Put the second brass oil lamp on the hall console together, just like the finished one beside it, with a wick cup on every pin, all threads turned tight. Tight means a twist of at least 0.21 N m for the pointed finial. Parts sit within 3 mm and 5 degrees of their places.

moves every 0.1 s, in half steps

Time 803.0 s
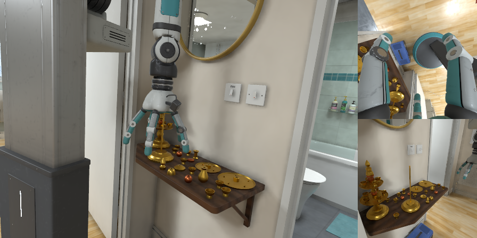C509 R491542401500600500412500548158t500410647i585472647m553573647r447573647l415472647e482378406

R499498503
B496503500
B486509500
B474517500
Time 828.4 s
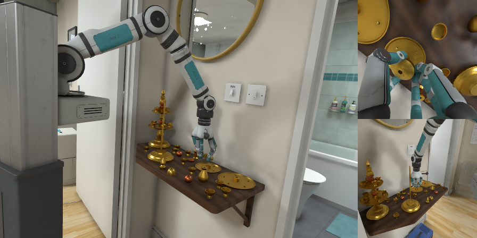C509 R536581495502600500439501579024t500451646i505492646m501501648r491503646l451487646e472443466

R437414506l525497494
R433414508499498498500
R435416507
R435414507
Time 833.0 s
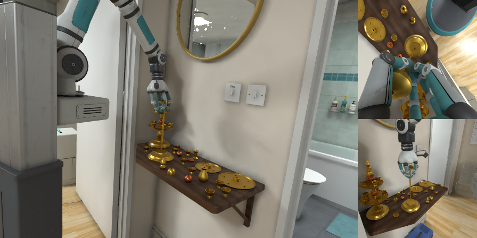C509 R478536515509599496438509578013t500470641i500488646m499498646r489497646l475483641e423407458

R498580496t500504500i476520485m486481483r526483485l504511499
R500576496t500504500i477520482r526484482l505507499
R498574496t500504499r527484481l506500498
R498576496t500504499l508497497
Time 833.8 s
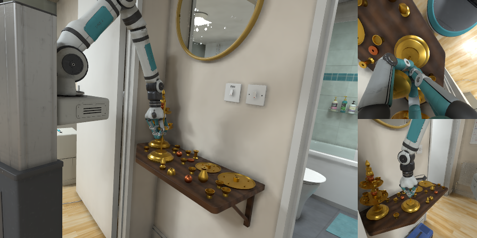C509 R478569515510599496438509578012t500473642i496487646m499497646r489494647l477489641e438420476

R500568496l506499498
R500554496
R498536496l507499498
R498522496
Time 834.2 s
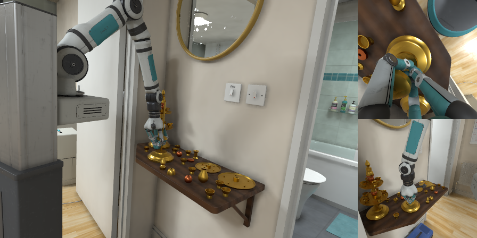C509 R478581515510599496438509578012t500474642i496487646m499497646r489494647l478488641e444427483

R500510496t500504498l507499498
hold
hold
R499498498500500500500t500504498
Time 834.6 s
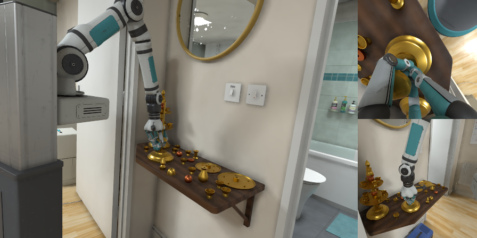C509 R479582515510599496438509578012t500474642i496487646m499497646r489494647l478487641e444428484

hold
Rt500505498
Rl506499498
R499498498500500500500
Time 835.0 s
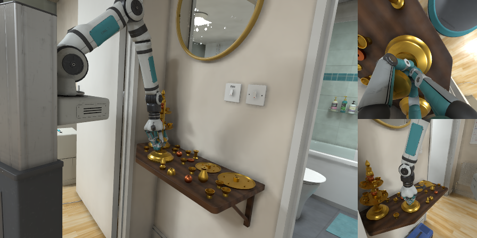C509 R479582515510599496438510578012t500474642i496487646m499497646r489494647l479487641e444428484

hold
hold
Ri480520483m486482483r526486482
Rt500504499i485514489m491487489r518489488l504500499
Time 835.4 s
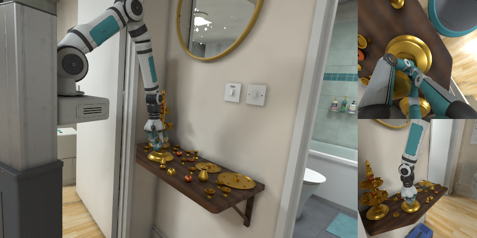C509 R478582515510599496438510578012t500474642i496487646m499497646r489494648l479486641e444428484

Rt500501500i497503498m499496497r504498498l501500500
Rt500500499i503498501m502500500r498502500l499500500
Rt500500499i503497501m503501499r497503500
Rt500500499i503498501m502501497r497504498
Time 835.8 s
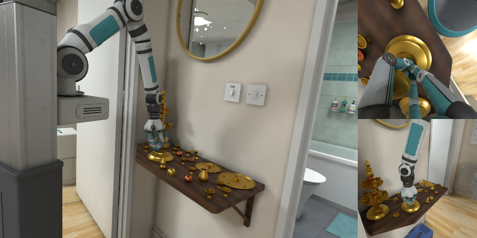C509 R478582515510599496438510578014t500471643i497485647m502499646r487495647l477486642e444428484

Rt500500499m502501497r497504498l500499500
Rt500498500i506498501m503503498r496505498l498498500
Rt500491502i514497500m507510501r495511500l490498502
Rt500482503i521501500m510516502r496518501l481497503
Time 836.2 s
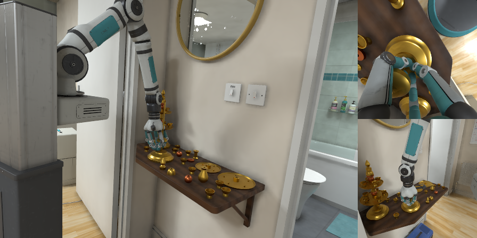C509 R478582515510599496438510578019t500468643i500485646m504502644r484500645l474485642e444428484

Rt500476503i524501500m513521503r495522502l474496504
Rt500474501i525501500m514522502r494524501l475497502
Rt500476500i525500500m515522501r491523501l484498501
Rt500483499i524498500m514520500r490521500l490498500
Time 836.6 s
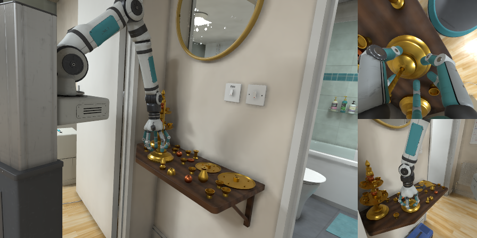C509 R478582515511599496438510578076t500435646i532487646m522528646r477530647l446482646e444428484

Rt500494500i523496500m512517500r490517500l492498500
Rt500499501i519496500m510514500r491513500l491498500
Rt500500501i514497500m507510500r493510500l493498500
R501500497t500500501r496506500
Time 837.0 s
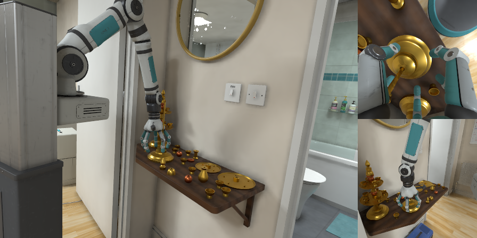C509 R478582515511599496438510578105t500431646i553482646m533544646r467545647l437480646e444428484

R500500496501502502500t500501500l499499500
R499502494t500502500i501500500r500501500l501500500
Rt500503500m500501500l502501500
Rl503501500
Rt500503500l503501500
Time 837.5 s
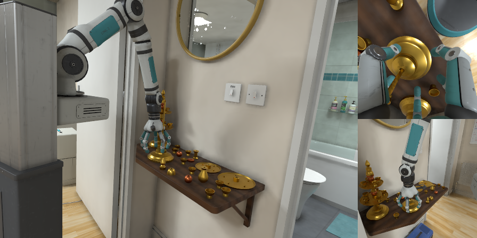C509 R478583515510599496438510578105t500433646i555482646m534546646r466547647l437480646e444428484

Rt500503500l503501500
Rt500503500l503501500
Rt500503500l503501500
Rt500503500l503501500
R499498498t500503500l503501500
Rt500503500l503501500
R499500498t500503500
R499500498t500503500
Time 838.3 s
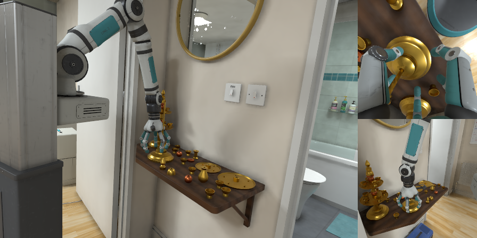C509 R478583515510599496438510578101t500440646i555482646m534546646r466547647l444482646e444428484

hold
R499498498
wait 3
R499498498
R497498499
hold
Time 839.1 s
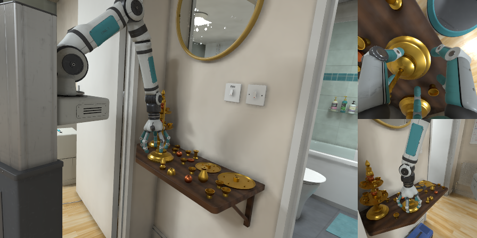C509 R478583515510599496438509578100t500442646i555482646m534546646r466547647l444482646e444428484

hold
hold
R496478500
R485460500t500502500i498501500m499499500r501498500l502501500
R452456495t500505500i495502500m497496500r503496500l505502500
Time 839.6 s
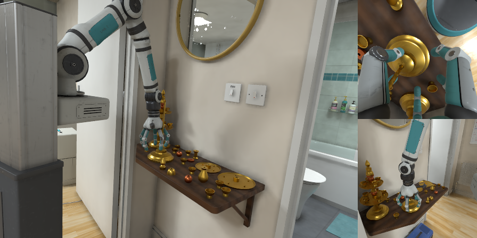C509 R477580515510599496438509578100t500442646i555482646m534546646r466547647l444482646e441425482

R425468483499500498500t500509500i492503500m495493500r505493500l508503500
R441480450499502492500t500511500i490503500m493491500r506491500l511503500
R478488416498504490500t500511500i489503500m493490500r507490500l511503500
R524492406496504491500t500511500i489503500m493490500r507490500l511503500
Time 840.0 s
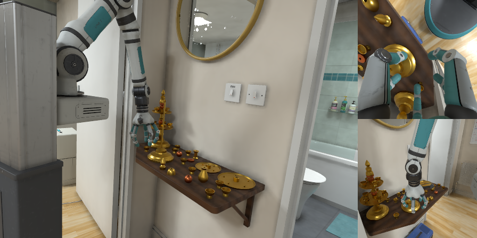C509 R466574505515599495440513579078t500454647i545485646m527538647r472538647l454485646e434418476

R560492412497502493500t500511500i489503500m493490500r507490500l511503500
R580492423497502493500t500507500i490503500m494492500r506492500l511504500
R587492429496504491500t500505500i496502500m497496500r503496500l504501500
R590494436494504492500t500503500i496502500m498497500r502497500l504502500
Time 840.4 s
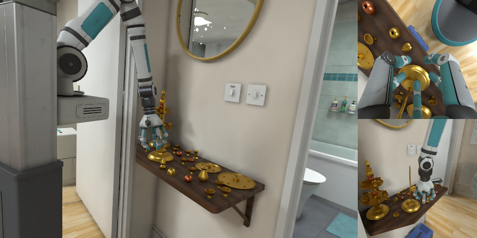C509 R481572488520598493442518580055t500464647i534489646m521528647r479529647l466489646e440417468

R593494439494504492500t500503499i497501499m498497499r503497499l503501499
R596494440496502491500t500508497i489503496m493491496r507490496l511504496
R596494440496502491500t500501500i499500500m500500501r501500500l501500500
R594496441494502492500t500503500i496501499m497497499r503496499l504501499
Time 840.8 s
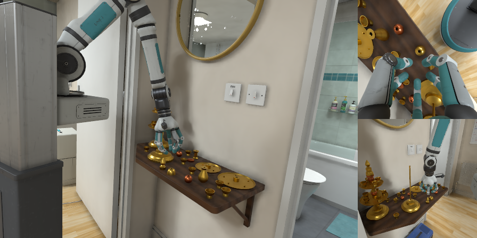C509 R501572476525596490445523580041t500470645i528491644m517523645r484523645l472491644e449419461

R594498441493504490500t500497502i504499502m503504502r497504502l496499502
R594498441495504489500t500498501
R591498443496502491500
R580500449497502493500
